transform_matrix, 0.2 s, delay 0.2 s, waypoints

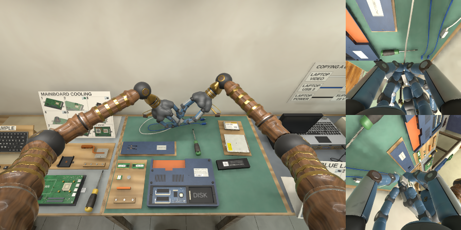R 717 -65 191, -28 68 -67, -4 69 72, 37, tips 0 -28 179, 29 0 178, 0 28 179, -29 0 178. L 705 -20 162, 0 -58 -82, 71 57 -41, 9, tips 0 13 177, 10 0 176, 3 -15 178, -14 3 178. Base. Camera 119 0 863, 68 0 -74, 0 -100 0
right matrix: -0.958 -0.042 -0.285 0.717 -0.233 0.694 0.681 -0.065 0.169 0.719 -0.674 0.191; gripper: 0.037; thumb: 0.000 -0.028 0.179; index: 0.029 0.000 0.178; middle: 0.000 0.028 0.179; ring: -0.029 0.000 0.178
left matrix: -0.705 0.710 -0.004 0.705 0.581 0.574 -0.577 -0.020 -0.407 -0.409 -0.817 0.162; gripper: 0.009; thumb: 0.000 0.013 0.177; index: 0.010 0.000 0.176; middle: 0.003 -0.015 0.178; ring: -0.014 0.003 0.178
base: 0.000 0.000 0.000

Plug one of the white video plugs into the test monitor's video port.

right matrix: -0.958 -0.042 -0.282 0.713 -0.231 0.694 0.682 -0.055 0.167 0.719 -0.675 0.181; gripper: 0.010; thumb: 0.000 -0.015 0.172; index: 0.011 0.000 0.170; middle: 0.000 0.009 0.169; ring: -0.011 0.000 0.170
left matrix: -0.704 0.710 -0.006 0.705 0.586 0.576 -0.570 -0.021 -0.401 -0.405 -0.822 0.162; gripper: 0.000; thumb: 0.000 0.010 0.175; index: 0.009 0.000 0.175; middle: 0.000 -0.009 0.175; ring: -0.009 0.000 0.174
base: 0.000 0.001 0.000
